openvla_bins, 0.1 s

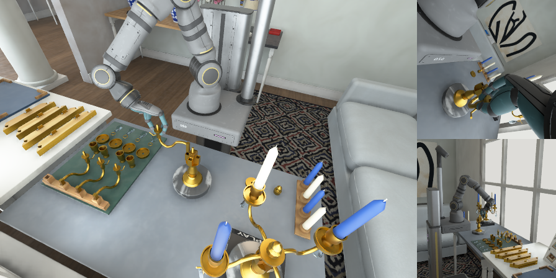R -168 -26 649, 9 85 53, 99 0 -16, 7, tips 14 30 105, 20 47 105, 5 53 106. Base. Camera 656, 7 -71 -70

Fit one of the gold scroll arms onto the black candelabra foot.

128 130 130 128 128 128 0 128 128 128 128 128 128 128 128 128 128 128 128
